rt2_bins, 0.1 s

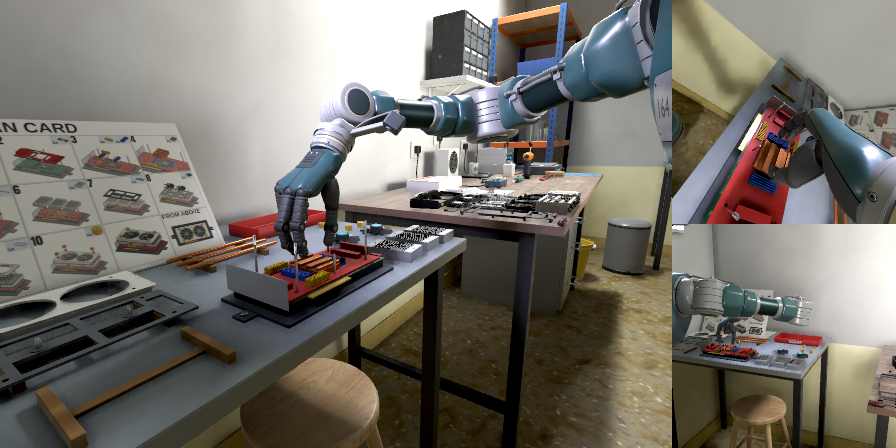R 483 -44 70, 0 0 -100, 20 98 0, 47, tips 15 15 125, 24 77 126, 6 78 125, -10 40 66, -21 39 60. Base. Camera 202 399 213, 47 -86 -22, -88 -47 -3

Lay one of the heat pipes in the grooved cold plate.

0 136 127 128 128 128 117 187 128 130 128 128 125 128 128 125 128 128 128 128 128 128 128 128 128 128
